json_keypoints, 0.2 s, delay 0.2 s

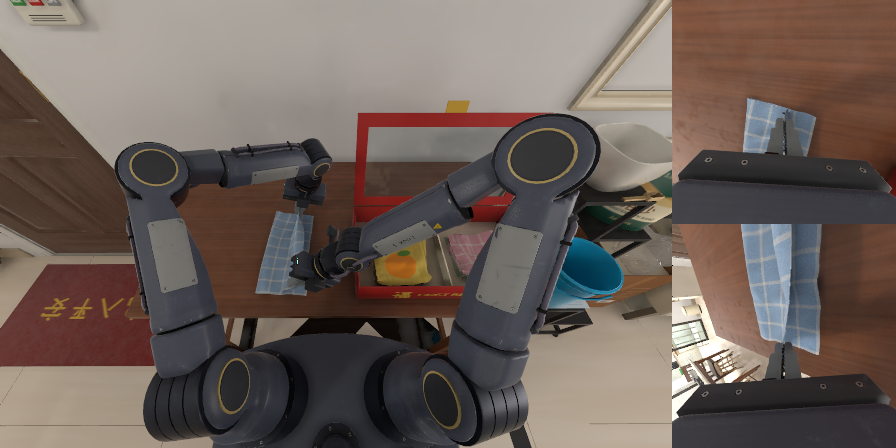R 295 108 45, 0 64 -77, 0 -77 -64, 2. L 530 114 44, 7 28 -96, 0 -96 -28, 2. Base. Head 0 54. Camera 46 0 649, 58 0 -81, 0 -100 0
{"right": {"points": [294.2, 30.9, 137.3, 294.8, 116.4, 52.4, 294.8, 99.7, 38.4]}, "left": {"points": [522.3, 80.8, 159.0, 530.5, 103.4, 40.9, 530.5, 124.5, 47.0]}, "base": [0.0, 0.0, 0.000], "head": [0.001, 0.948]}

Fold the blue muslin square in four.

{"right": {"points": [293.2, 21.7, 116.1, 293.1, 111.8, 36.2, 293.1, 97.3, 22.4]}, "left": {"points": [523.6, 74.5, 144.5, 530.3, 101.8, 27.4, 530.3, 120.8, 33.5]}, "head": [0.003, 0.948]}
